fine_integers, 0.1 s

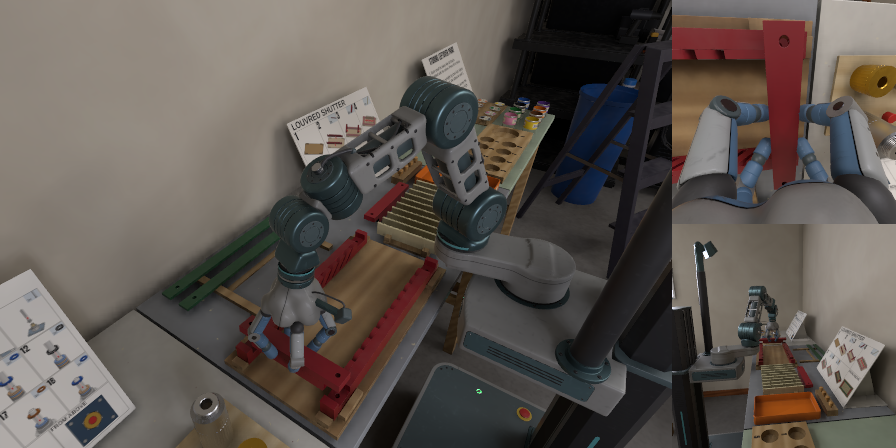R 392 436 86, 0 16 -99, 73 68 11, 50, tips 0 -35 155, 34 0 155, 0 34 155, -34 0 155. Base. Camera 84 774 696, 43 -68 -59, -84 -54 1
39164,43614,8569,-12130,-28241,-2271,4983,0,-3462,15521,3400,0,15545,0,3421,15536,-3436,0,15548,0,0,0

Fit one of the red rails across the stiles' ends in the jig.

39125,43784,8355,-12129,-28240,-2268,3499,0,-1524,14762,300,-300,14045,-100,421,14037,-240,-300,13949,8,1,-5
